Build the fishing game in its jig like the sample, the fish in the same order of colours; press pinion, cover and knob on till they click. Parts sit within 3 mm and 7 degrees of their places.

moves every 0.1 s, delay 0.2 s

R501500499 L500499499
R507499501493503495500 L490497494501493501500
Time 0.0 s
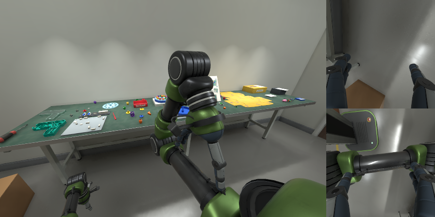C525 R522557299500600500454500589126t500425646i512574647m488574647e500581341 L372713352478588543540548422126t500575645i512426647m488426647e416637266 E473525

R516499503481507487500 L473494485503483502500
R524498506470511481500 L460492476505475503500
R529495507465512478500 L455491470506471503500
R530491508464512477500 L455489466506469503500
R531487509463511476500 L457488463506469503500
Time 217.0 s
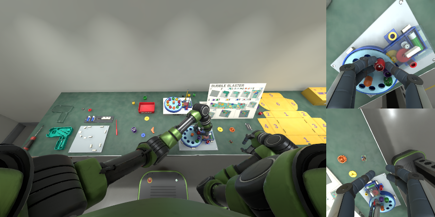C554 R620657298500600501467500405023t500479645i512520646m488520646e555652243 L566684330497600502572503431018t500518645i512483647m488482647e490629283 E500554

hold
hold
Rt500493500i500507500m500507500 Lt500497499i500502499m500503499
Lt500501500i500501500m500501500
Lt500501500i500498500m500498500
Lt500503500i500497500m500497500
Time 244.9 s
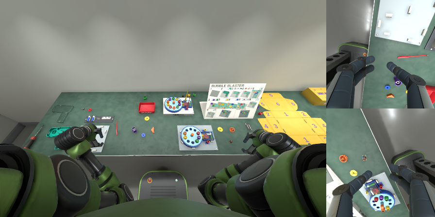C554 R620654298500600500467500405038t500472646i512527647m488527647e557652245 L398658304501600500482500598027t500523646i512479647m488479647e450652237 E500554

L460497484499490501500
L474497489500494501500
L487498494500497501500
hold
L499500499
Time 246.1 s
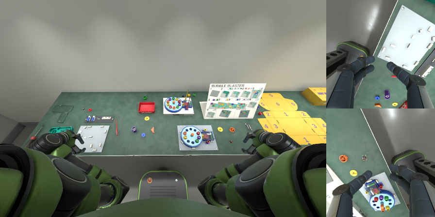C554 R620654298500600500467500405038t500472646i512527647m488527647e558652245 L380657296500600500465500594027t500523646i512479647m488479647e445652243 E500554

B506472500
B508464500
B509457501
B511451501
B512446501
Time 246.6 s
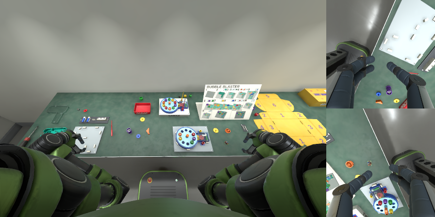C554 R621654298501600500467501405038t500472646i512527647m488527647e561652245 L380657296500600500465500594027t500523646i512479647m488479647e448652243 E500554

B513441500
B514437500
B515434501
B515432501
B515432501
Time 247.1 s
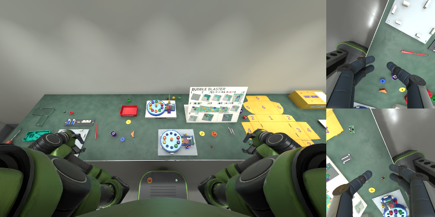C554 R620654298501600500467501405038t500472646i512527647m488527647e561652246 L380657296500600500465500594027t500523646i512479647m488479647e449652243 E500554

B515432500
B515433500
B515436501
B514439501
B512443500
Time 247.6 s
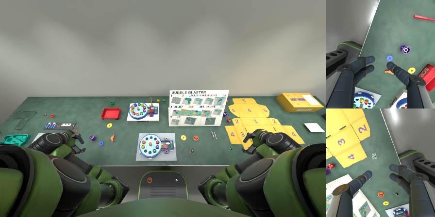C554 R620655298500600500467500405038t500472646i512527647m488527647e560652246 L379657296500600500465500594027t500523646i512479647m488479647e448652243 E500554

B511448500
B510455501
B509461501
B507468500
B506476500
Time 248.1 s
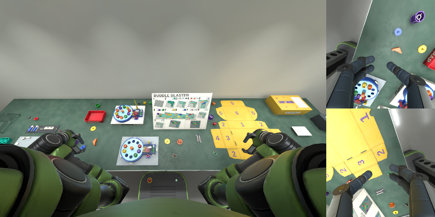C554 R620655298500600500467500405038t500472646i512527647m488527647e558652245 L379657296500600500465500594027t500523646i512479647m488479647e446652243 E500554

B504485500
B502493500
hold
hold
hold
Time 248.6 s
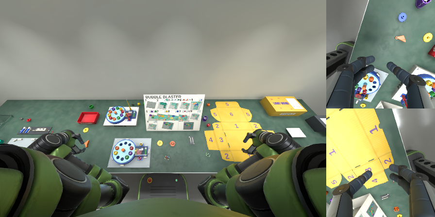C554 R619655298500600500467500405038t500472646i512527647m488527647e556652244 L379657296500600500465500594027t500523646i512479647m488479647e444652242 E500554

hold
hold
R498502510500499500500
R493504522500497500500
R488506537500495500500
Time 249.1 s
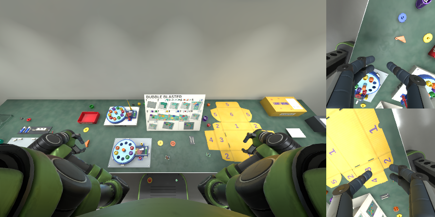C554 R620655298500600500467500405038t500472646i512527647m488527647e557652245 L379657296500600500465500594027t500523646i512479647m488479647e445652242 E500554

R486508548500493500500
R484510556500491500500
R484511559500489500500
R483511560500488501500
R482510559500487501500
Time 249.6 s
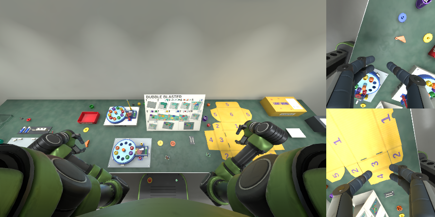C554 R614658317500600499477499403038t500472646i512527647m488527647e562651250 L379657296500600500465500594027t500523646i512479647m488479647e445652242 E500554

R482510560500487500500
R482510560500487500500
R483511560500487500500
R483511559500486500500
R483510559501486500500
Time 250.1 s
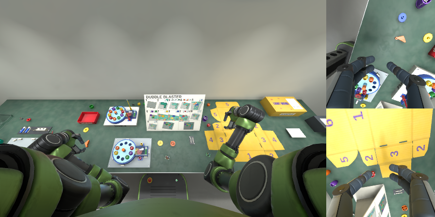C554 R606663344500600498496498400038t500472646i512527647m488527647e568649264 L379657296500600500465500594027t500523646i512479647m488479647e445652242 E500554

R483510560501486501500
R483510560500487501500
R483510560500487500500
R483510560500488500500
R483510559501489500500
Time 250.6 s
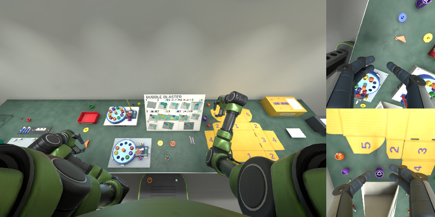C554 R599668370500600497517497401038t500472646i512527647m488527647e571642282 L379657296500600500465500594027t500523646i512479647m488479647e445652242 E500554

R484510557501490500500
R485509553501491500500
R488507543501493500500
R491504531
R496502517501498500500
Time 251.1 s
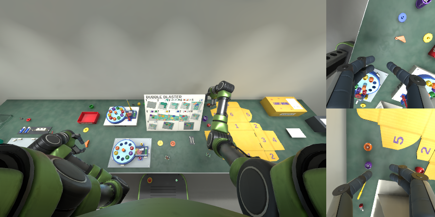C554 R591673395501600496532496405038t500472646i512527647m488527647e572630300 L379657295500600500465500594027t500523646i512479647m488479647e445652242 E500554

hold
R500500501
hold
hold
R499503499500496500500
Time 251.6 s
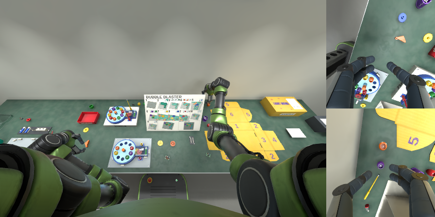C554 R589674402501600497535497406038t500472646i512527647m488527647e572627304 L379657295500600500465500594027t500523646i512479647m488479647e445652242 E500554

R498508498500492500500
R497513498500487500500
R496518498500483500500
R496519498500481500500
R497520498501481500500
R498520498501485500500
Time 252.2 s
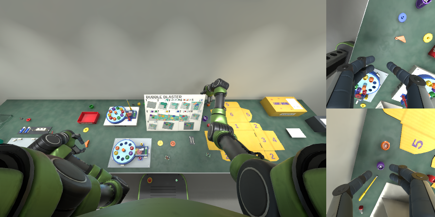C554 R588679401502600497550496413038t500472646i512527647m488527647e573626305 L379657295500600500465500594027t500523646i512479647m488479647e445652242 E500554

R498521498500490500500
R498521498500495500500
R499519499
R499513499
hold
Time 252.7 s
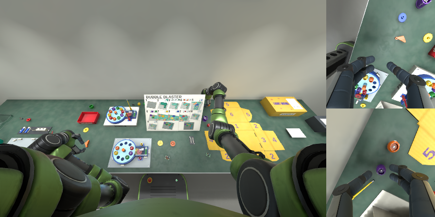C554 R587689401502600497564496423038t500472646i512527647m488527647e574625306 L379657295500600500465500594027t500523646i512479647m488479647e445652242 E500554

R500501499
hold
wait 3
R499498499
hold
hold
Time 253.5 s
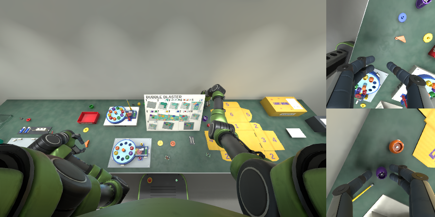C554 R587691401502600498564497423038t500472646i512527647m488527647e574625306 L379657295500600500465500594027t500523646i512479647m488479647e445652242 E500554

hold
Rt500505500i500496500m500496500
Ri500495500m500495500
Rt500505500i500495500m500495500
Rt500505500i500495500m500495500
Rt500505500i500495500m500495500
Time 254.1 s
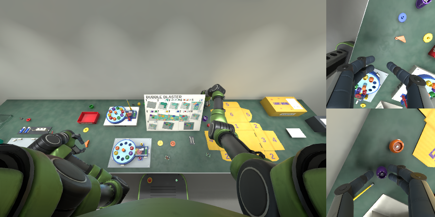C554 R587691401502600498564497424029t500477646i512523647m488523647e573625306 L379657295500600500465500594027t500523646i512479647m488479647e445652242 E500554

Rt500505500i500495500m500495500
Rt500505500i500495500m500495500
Rt500501500i500495500m500495500
Rt500503499i500498499m500498499
Rt500506497i500497498m500496498
Rt500507497m500497498
Rt500507498i500496499m500496499
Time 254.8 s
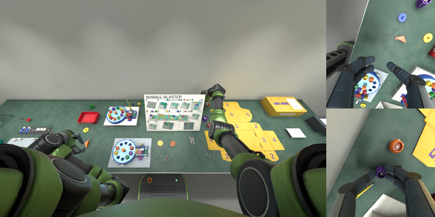C554 R587691401502600498564497424019t500481646i512518647m488518647e573625306 L379657295500600500465500594027t500523646i512479647m488479647e445652242 E500554

Ri500495499m500495499
hold
hold
hold
R500489498
R501477497
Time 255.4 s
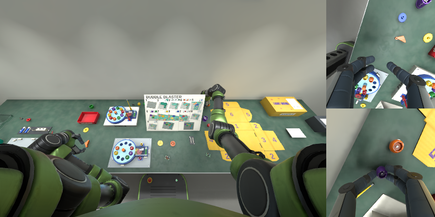C554 R587691401502600498564497424018t500483645i512518647m488518647e573625306 L379657295500600500465500594027t500523646i512479647m488479647e445652242 E500554

R505464491
R509459481
R516461468
R522468458
R525474451
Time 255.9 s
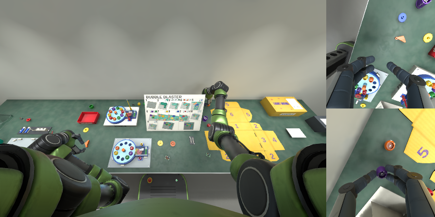C554 R589679397502600498564497424018t500483645i512518647m488518647e574629301 L380657295500600500465500594027t500523646i512479647m488479647e445652242 E500554

R527477449
R527478448
R526478449
R525479450
R524480453
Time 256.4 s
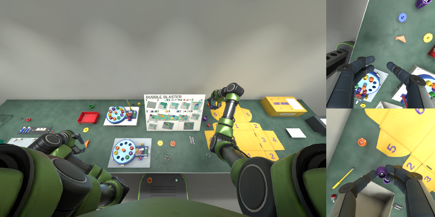C554 R600668377502600498564497423018t500483645i512518647m488518647e576638288 L379657295500600500465500594027t500523646i512479647m488479647e445652242 E500554

R520484461
R514488470
R500494475499499500500
R486498476499497500500
R470501470499496500500
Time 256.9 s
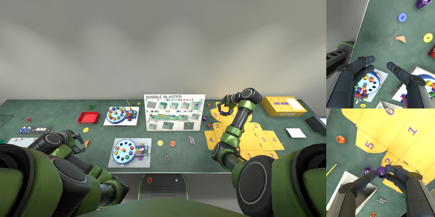C554 R609661360502600498564497424018t500483645i512518647m488518647e578641280 L379657296500600500465500594027t500523646i512479647m488479647e445652242 E500554

R460502463500494500500
R453503459500493500500
R449504459500493500500
R446504462499492500500
R444504465499492501500
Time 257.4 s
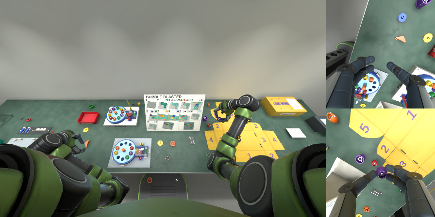C554 R594661345503600498570497429018t500483645i512518647m488518647e568648266 L379657296500600500465500594027t500523646i512479647m488479647e445652242 E500554

R442504469499491501500
R440504472500491501500
R439505476500490501500
R438505480500490501500
R437505484500490501500
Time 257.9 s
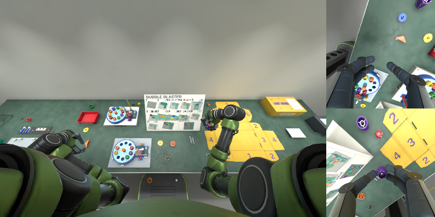C554 R569663331503600498579496438018t500483645i512518647m488518647e557652249 L380657296500600500465500594027t500523646i512479647m488479647e445652242 E500554

R436505487500490501500
R435505489500489501500
R435505490500489501500
R435504491500489501500
R435504491500489501500
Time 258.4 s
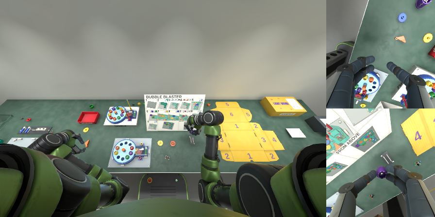C554 R541666324504600498588496452018t500483645i512518647m488518647e556652242 L380657296500600500465500594027t500523646i512479647m488479647e445652242 E500554

R435505491500489501500
R435505491500489501500
R435505491500489501500
R434505492500490501500
R434504492500490501500
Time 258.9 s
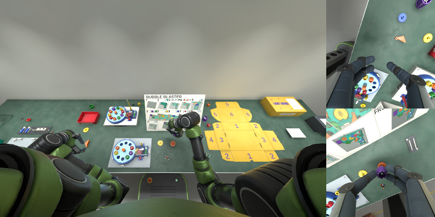C554 R513668320504600499594496467018t500483645i512518647m488518647e555652245 L380657296500600500465500594027t500523646i512479647m488479647e445652242 E500554

R434504492500490501500
R435504491500490501500
R435504491500490501500t500505499i500494498m500494498
R435504491500490501500
R435505491500490501500
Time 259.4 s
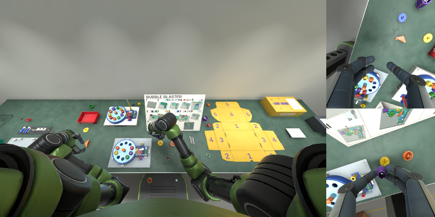C554 R484670316505600499598495482018t500483645i512518647m488518647e547651254 L380657296500600500465500594027t500523646i512479647m488479647e445652242 E500554

R435505491500491501500
R435504491500491501500
R435504491500492502500
R436504491500492502500
R438504492501493501500
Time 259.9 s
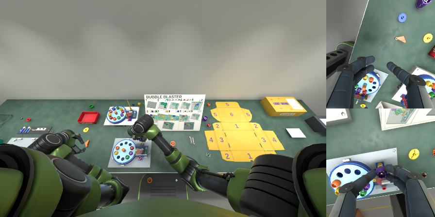C554 R455673312505600500600495497018t500482646i512517646m488517647e532647262 L380657296500600500465500594027t500523646i512479647m488479647e445652242 E500554

R443503493501494501500
R462501495
R482500497500498501500
hold
hold
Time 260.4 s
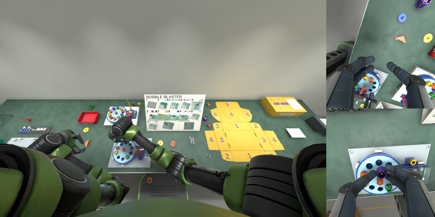C554 R432674309504600500600496505018t500482646i512517646m488517647e519641266 L380657296500600500465500594027t500523646i512479647m488479647e446652242 E500554

hold
hold
hold
hold
hold
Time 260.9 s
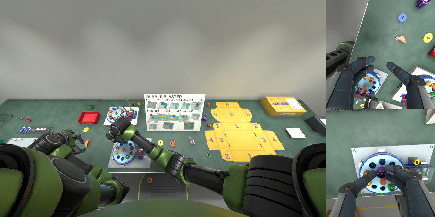C554 R431674309503600500600497506018t500482646i512517646m488517647e518641266 L380657296500600500465500594027t500523646i512479647m488479647e445652242 E500554

hold
R493500498500499500500
R485501497
R485501497
hold
hold
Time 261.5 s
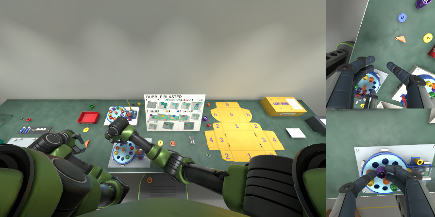C554 R428675308504600500600496507018t500482646i512517646m488517647e515639267 L380657296500600500465500594027t500523646i512479647m488479647e445652242 E500554

hold
hold
R498506499501499501500
R495514499
R495519499t500506498i500496499
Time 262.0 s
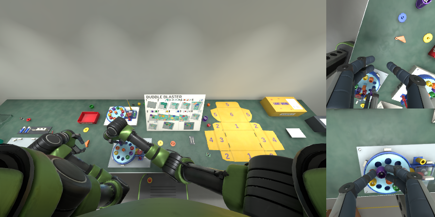C554 R427675308503600500600497507018t500482646i512517646m488517647e515639267 L380657296500600500465500594027t500523646i512479647m488479647e445652242 E500554

R497519499500499500500
R500516500
R501514500
R501509499
R501504499
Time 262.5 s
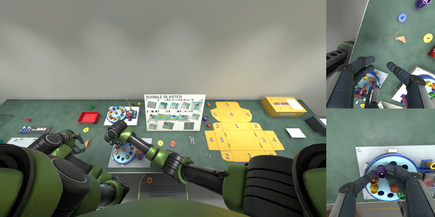C554 R425683308503600501600497508018t500483646i512518647m488517647e515639267 L380657296500600500465500594027t500523646i512479647m488479647e445652242 E500554

hold
hold
Rt500504498i500497499m500496499 Lt500504500i500496500m500496500
Rt500502500i500499500m500499500 Lt500506500i500494500m500494500
Rt500499500i500501500m500501500 Lt500505500
Rt500498500i500502500m500502500
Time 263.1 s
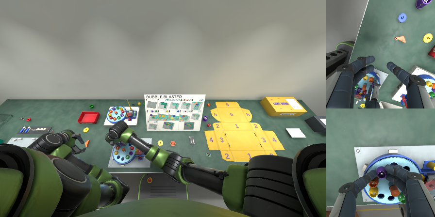C554 R425685308503600501600497508018t500482646i512518647m488518647e515639267 L380657296500600500465500594030t500524646i512477647m488477647e445652242 E500554

Rt500497500i500503500m500503500
Rt500497500i500503500m500503500
Rt500497500i500502500m500501500
Ri500500499
R501498499i500499500
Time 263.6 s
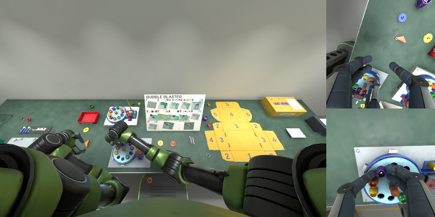C554 R425685308503600501600497508026t500478646i512521647m488521647e515639267 L380657296500600500465500594038t500528646i512473647m488473647e445652242 E500554

R501488499
R503477499500501500500
R511464500500504500500
R524459501500507500500 L501499501
R542468502500511500500 L503500510500501500500
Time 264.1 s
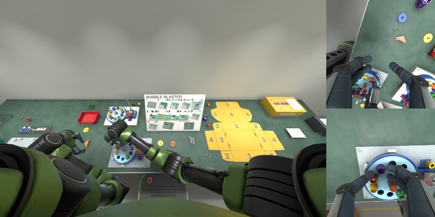C554 R426678308503600501600497507026t500477646i512521647m488521647e516639267 L380657296500600500465500594038t500528646i512473647m488473647e445652242 E500554

R557481503500513500500 L505501522500503500500
R566491504500515500500 L508502538500505500500
R568495504500516500500 L510503551500507500500
R568497504500517500500 L511503559500508500500
R569497504500518500500 L511504561500510500500
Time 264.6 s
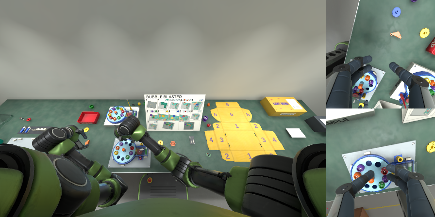C554 R449669310502600500599498487026t500477646i512521647m488521647e530646262 L382658307500600499470501595038t500528646i512473647m488473647e441652246 E500554

R569497504500519500500 L511504562500510500500
R569497503500520499500 L511504562501511500500
R568497503500520499500 L512503563501512500500
R568497503500521499500 L512503563501512500500
R568497504500521500500 L512503562500513500500
